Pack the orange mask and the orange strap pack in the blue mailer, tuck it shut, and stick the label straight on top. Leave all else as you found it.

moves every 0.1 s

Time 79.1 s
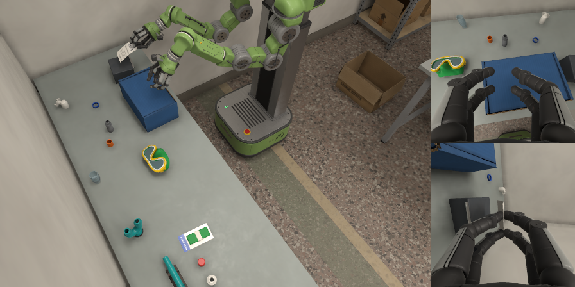C557 R401797590421534449468406486000t518495646i518507646m482507646r482496645e509822647 L434785514441577475460500592028t518522647i518478647m482478647r482522647e531782553

R519485454501496499500 L495496493501498497500
R522492450501495499500 L494497493502498497500
R523496449501495499500 L494497493502499497500
R523496450500495498500 L494497493501499497500
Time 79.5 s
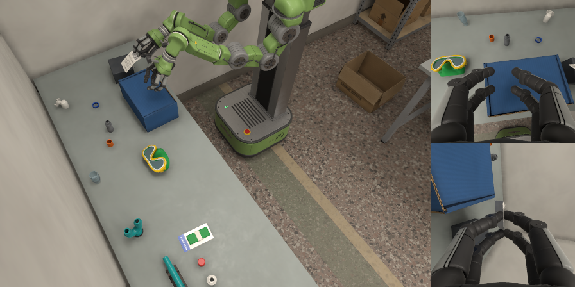C557 R410794569425536445467407483000t518495646i518507646m482507646r482496645e506819640 L432784511445580475459500591028t518522647i518478647m482478647r482522647e527777551

R522496450500495498500 L495497494501499497500
R522496450501495499500 L495498494501499497500
R523497450501495499500 L494497494501499498500
R523497450501495499500 L494497494502499498500
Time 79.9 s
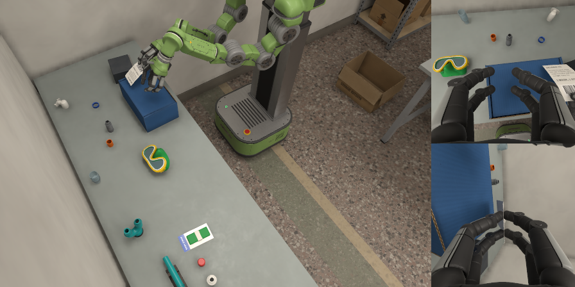C557 R418793548429539441466408480000t518495646i518507646m482507646r482496645e505815631 L429784509449583476457500590028t518522647i518478647m482478647r482522647e523772549

R523496450500495498500 L494497494502499497500
R521496454500495498500 L495497494501499497500
R514497470 L497498497
hold
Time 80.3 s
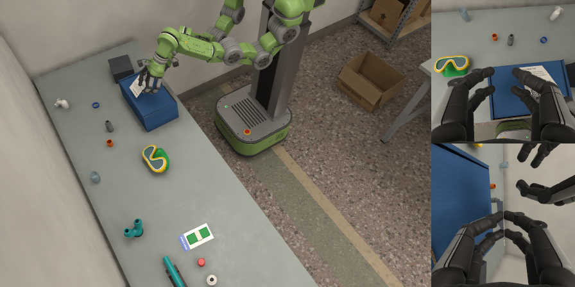C557 R425792532433541438466409478000t518495646i518507646m482507646r482496645e504811622 L427783506452585477456500590028t518522647i518478647m482478647r482522647e520767547

R502499500 L501499501
hold
hold
hold
R500500501
